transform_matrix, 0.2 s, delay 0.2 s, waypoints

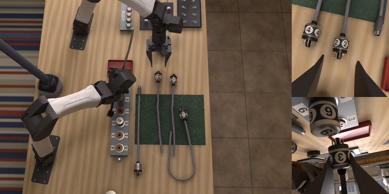R 302 47 886, -3 75 -66, -100 -3 1, 30. L 437 162 871, 9 -49 -87, -98 -18 0, 53. Camera 523 -541 2390, -7 34 -94, 98 19 0
right matrix: 0.017 -0.999 -0.028 0.302 -0.664 -0.032 0.747 0.047 -0.748 0.006 -0.664 0.886; gripper: 0.030
left matrix: 0.153 -0.984 0.090 0.437 -0.853 -0.177 -0.490 0.162 0.498 -0.002 -0.867 0.871; gripper: 0.053

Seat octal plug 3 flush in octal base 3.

right matrix: 0.032 -0.999 -0.036 0.300 -0.668 -0.048 0.743 0.048 -0.743 0.001 -0.669 0.871; gripper: 0.020
left matrix: 0.147 -0.985 0.092 0.436 -0.855 -0.173 -0.488 0.162 0.497 -0.007 -0.868 0.871
